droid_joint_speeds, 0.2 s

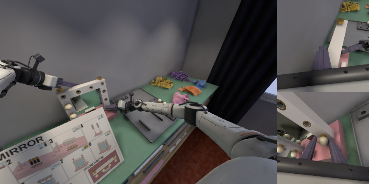R joints 57 35 -76 64 -52 12 -8, 717 -121 75, 70 61 -37, 14 -63 -77, 42. L joints 105 -18 129 35 105 64 -77, 765 29 288, 48 -63 -61, -79 -61 0, 0. Torso joints 397. Base. Head -30 33. Camera 147 -44 566, 73 -42 -55, -50 -87 0

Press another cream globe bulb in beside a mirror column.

[0.00, 0.00, 0.00, -0.01, 0.00, 0.00, 0.00, 0.67, 0.00, 0.00, 0.00, -0.01, 0.00, 0.00, 0.01, 1.00, 0.000, 0.000, 0.000, 0.00, 0.00, 0.00]
